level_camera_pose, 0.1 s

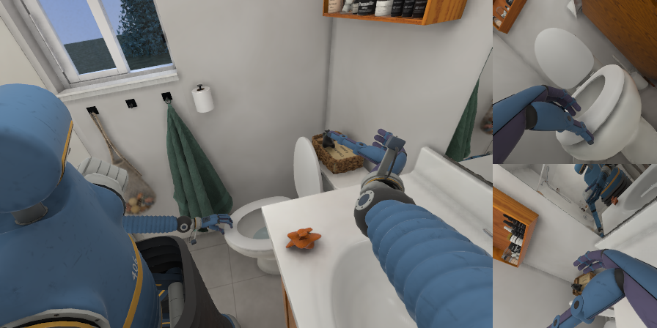R 218 290 466, -24 -9 97, 92 29 26, 116, tips 15 -27 139, 23 111 142, 6 111 142, -11 111 137. L -257 1022 816, 52 84 15, -81 54 -23, 48, tips 16 -16 145, 23 -79 142, 6 -80 142, -10 -79 137. Camera 1436, -8 58 81, 99 14 0
R555573366476491597592529526116t500500500i500500500m500500500r500500500 L436755454552584515419554477048t500500500i500500500m500500500r500500500

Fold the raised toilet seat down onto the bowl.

R554572366476490597592529526116 L432750453553584515419555477047t499500500
